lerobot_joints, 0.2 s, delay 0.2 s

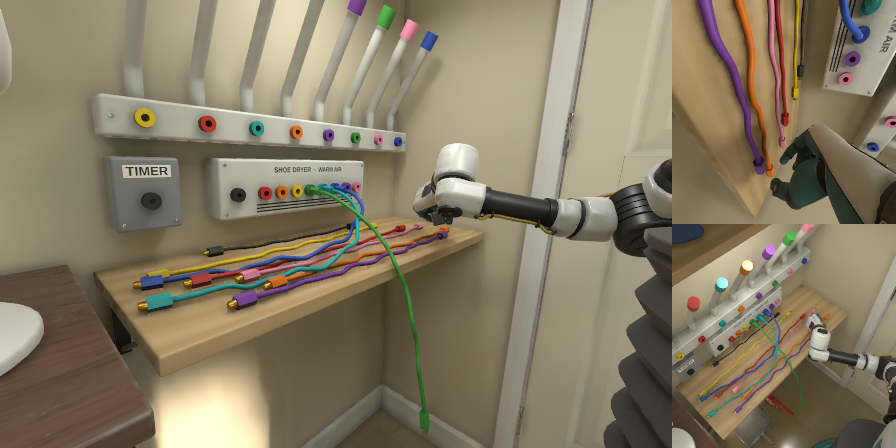R joints 3 42 107 -15 -88 7, 385 -571 831, -35 -73 -58, 93 -36 -10, 12, tips 16 28 124, 15 66 126, 6 43 74, -10 40 66, -21 39 60. Torso joints 255. Base. Camera 328 265 979, 37 -91 -20, -92 -38 3
{"j1.pos": 2.5, "j2.pos": 42.0, "j3.pos": 107.1, "j4.pos": -15.2, "j5.pos": -88.0, "j6.pos": 7.3, "grip.pos": 12, "thumb_x.pos": 15.5, "thumb_y.pos": 27.9, "thumb_z.pos": 124.0, "index_x.pos": 15.0, "index_y.pos": 66.0, "index_z.pos": 125.6, "middle_x.pos": 6.5, "middle_y.pos": 42.9, "middle_z.pos": 73.6, "ring_x.pos": -9.6, "ring_y.pos": 40.2, "ring_z.pos": 65.9, "little_x.pos": -21.4, "little_y.pos": 38.7, "little_z.pos": 59.7, "t1.pos": 255.0, "forward.pos": 0.0, "left.pos": 0.0, "turn_left.pos": 0.0}

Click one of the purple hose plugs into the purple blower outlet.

{"j1.pos": -1.6, "j2.pos": 43.1, "j3.pos": 106.4, "j4.pos": -17.4, "j5.pos": -83.0, "j6.pos": 16.0, "grip.pos": 13, "thumb_x.pos": 15.4, "thumb_y.pos": 27.8, "thumb_z.pos": 124.9, "index_x.pos": 15.0, "index_y.pos": 66.4, "index_z.pos": 125.7, "middle_x.pos": 6.4, "middle_y.pos": 43.0, "middle_z.pos": 73.8, "ring_x.pos": -9.7, "ring_y.pos": 40.1, "ring_z.pos": 66.0, "little_x.pos": -21.2, "little_y.pos": 38.7, "little_z.pos": 59.7, "t1.pos": 254.9, "forward.pos": 0.0, "left.pos": 0.0, "turn_left.pos": 0.0}
